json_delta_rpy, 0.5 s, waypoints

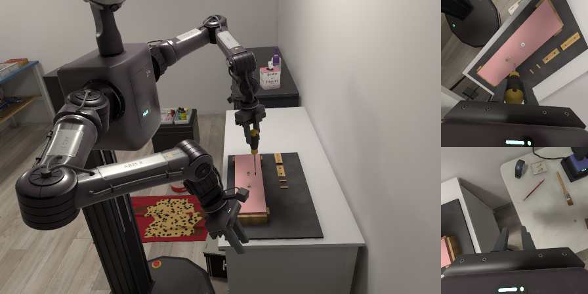R 455 -306 222, 45 -8 -89, -17 -99 0, 26. L 442 180 262, 8 -4 -100, 65 76 2, 31. Base. Camera 551 -907 863, -18 85 -50, 98 17 -7

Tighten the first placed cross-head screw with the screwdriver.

{"right": {"position": {"x": 0.4, "y": 0.0, "z": 0.0}}, "left": {"position": {"x": -12.6, "y": -20.2, "z": -32.5}, "rotation": {"roll": -2.1, "pitch": -0.4, "yaw": 37.4}, "grip": 0.00}, "base": {"forward": -0.1, "left": 0.1, "turn_left": 0.0}}
